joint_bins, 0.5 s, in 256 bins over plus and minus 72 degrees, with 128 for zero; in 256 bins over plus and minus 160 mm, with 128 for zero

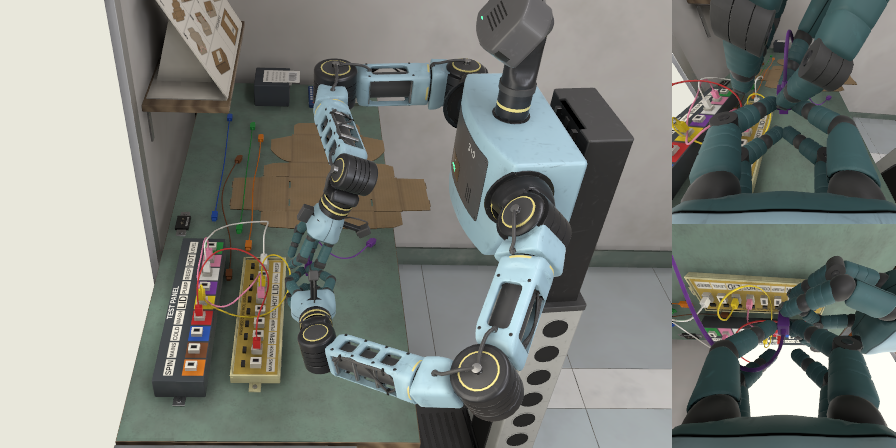R joints 90 9 -92 104 65 -90 7, 440 59 218, 42 1 -91, 1 100 2, 15, tips 19 -15 131, 19 16 131, -19 16 131, -19 -16 131. L joints 47 60 -74 101 154 -47 -12, 427 73 175, 0 -98 -21, -100 0 0, 10, tips 18 13 131, 19 -13 131, -19 -7 128, -19 5 128. Torso joints 758. Base. Camera 523 1091 1173, -11 -76 -64, -99 11 4

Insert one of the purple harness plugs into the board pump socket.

128 128 128 128 128 128 128 0 128 139 124 128 111 121 128 111 121 128 144 121 128 128 128 128 128 128 128 0 128 130 129 128 125 130 128 127 128 128 129 129 128 128 128 128
